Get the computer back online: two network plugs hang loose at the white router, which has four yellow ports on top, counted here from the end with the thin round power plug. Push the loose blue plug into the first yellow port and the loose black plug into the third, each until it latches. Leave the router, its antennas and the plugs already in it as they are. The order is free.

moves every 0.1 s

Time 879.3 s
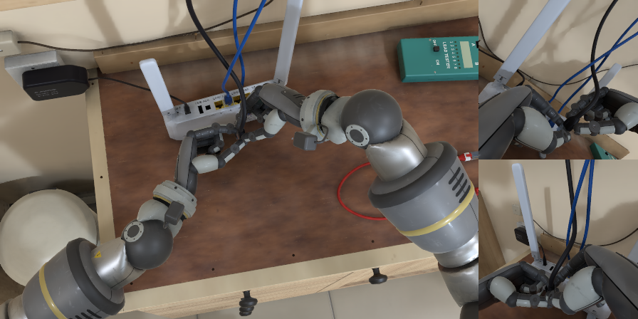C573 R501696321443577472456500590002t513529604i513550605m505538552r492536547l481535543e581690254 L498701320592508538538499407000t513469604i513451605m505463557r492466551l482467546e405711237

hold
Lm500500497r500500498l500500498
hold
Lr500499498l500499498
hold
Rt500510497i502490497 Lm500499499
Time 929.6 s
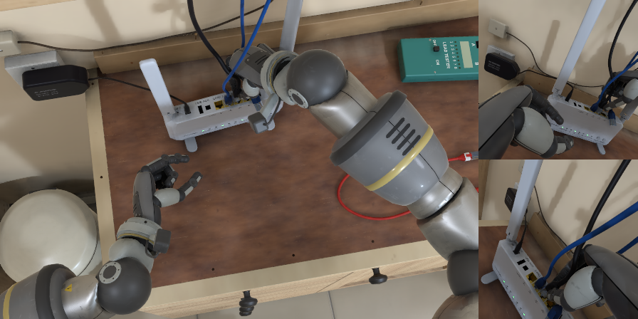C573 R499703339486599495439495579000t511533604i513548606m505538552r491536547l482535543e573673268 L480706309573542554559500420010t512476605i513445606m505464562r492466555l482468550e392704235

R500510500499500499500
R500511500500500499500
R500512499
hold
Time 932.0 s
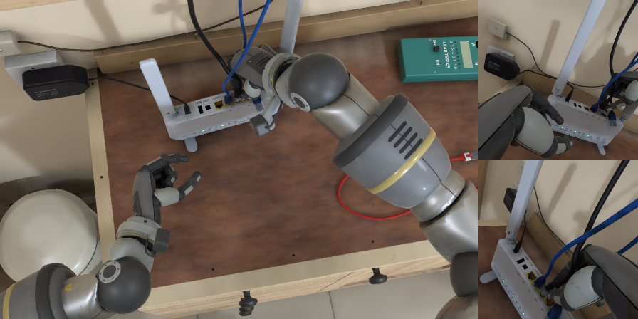C573 R500703339485599496439494579000t511533604i513548606m505538552r491536547l482535543e574674267 L480706310573542554559500420010t512476605i513445606m505464562r492466555l482468550e392704235

R500501499
R500502499
R500504500
R500505500
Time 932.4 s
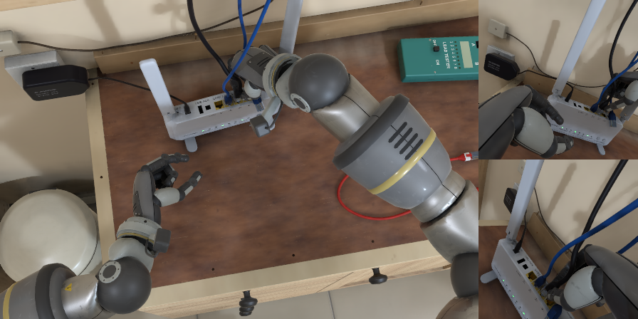C573 R500703339485599497439494579000t511533604i513548606m505538552r491536547l482535543e574674267 L480706309573542554559500420010t512476605i513445606m505464562r492466555l482468550e392704235

hold
hold
R499504499
R498503499
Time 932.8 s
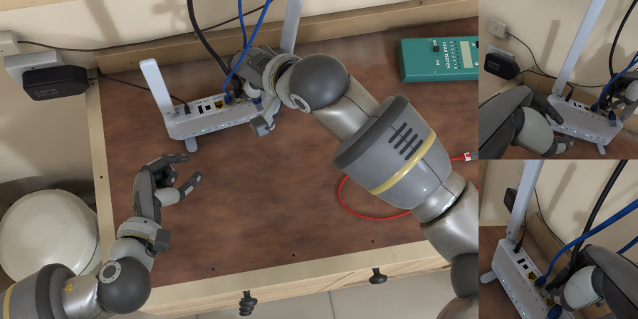C573 R499703339485599497439494579000t511533604i513548606m505538552r491536547l482535543e574674267 L480706309573542554559500420010t512476605i513445606m505464562r492466555l482468550e392704235

R497504500
R498503500
R498502500
R497503501
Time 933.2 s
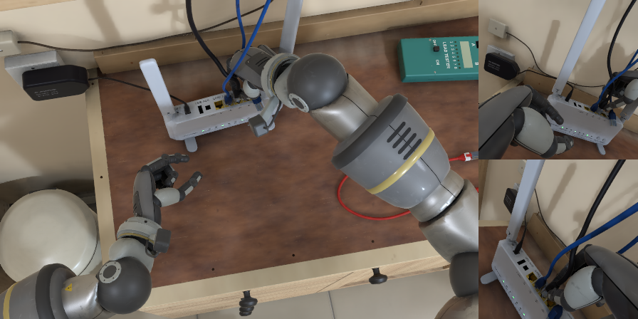C573 R499703339486599496439494579000t511533604i513548606m505538552r491536547l482535543e574674267 L480706309573542554559500420010t512476605i513445606m505464562r492466555l482468550e392704235

R498502502
R499501502
R498502500
R499504499
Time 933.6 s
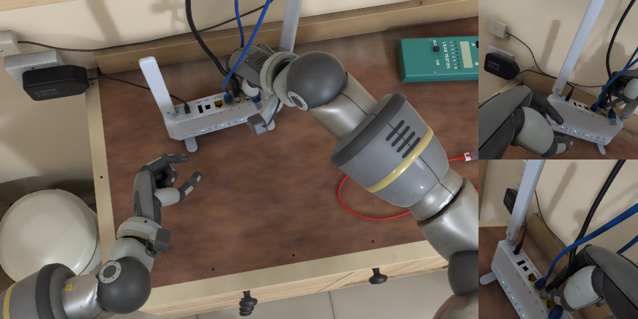C573 R499703339486599496439494579000t511533604i513548606m505538552r491536547l482535543e573674268 L480706309573542554559500420010t512476605i513445606m505464562r492466555l482468550e392704235

R499505499
hold
R499505500
hold
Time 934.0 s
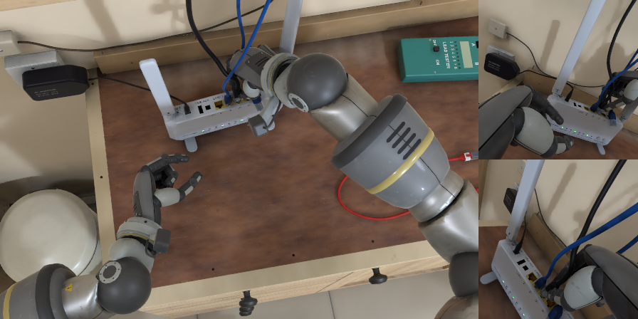C573 R499703339486599497439494579000t511533604i513548606m505538552r491536547l482535543e574674267 L480706309573542554559500420010t512476605i513445606m505464562r492466555l482468550e392704235

R500503502
hold
hold
R501501501
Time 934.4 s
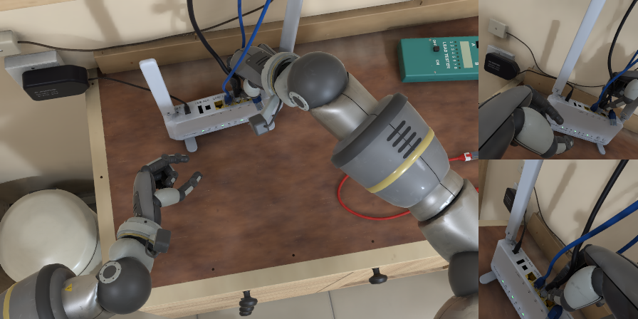C573 R499703339486599496439494579000t511533604i513548606m505538552r491536547l482535543e574674267 L480706309573542554559500420010t512476605i513445606m505464562r492466555l482468550e392704235

R501502502
R501501501
R501500500
R502502500
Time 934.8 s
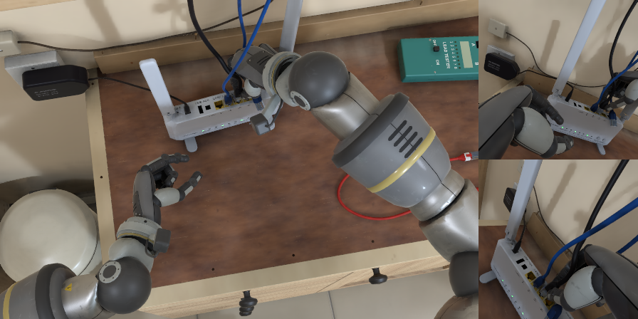C573 R500703339486599496439494579000t511533604i513548606m505538552r491536547l482535543e574674267 L480706310573542554559500420010t512476605i513445606m505464562r492466555l482468550e392704235

R501503500
R501504500
hold
R501505500
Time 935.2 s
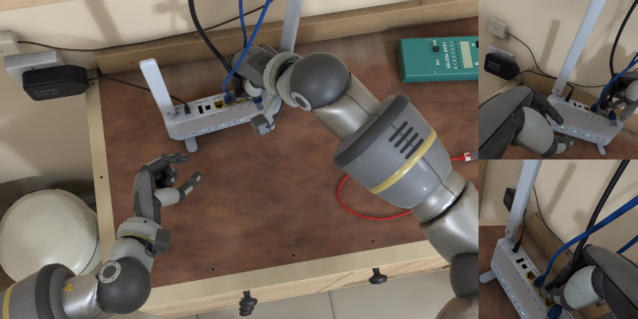C573 R500703339485599497439494579000t511533604i513548606m505538552r491536547l482535543e574674267 L480706309573542554559500420010t512476605i513445606m505464562r492466555l482468550e392704235

hold
R501503498
R500503499
R500504500
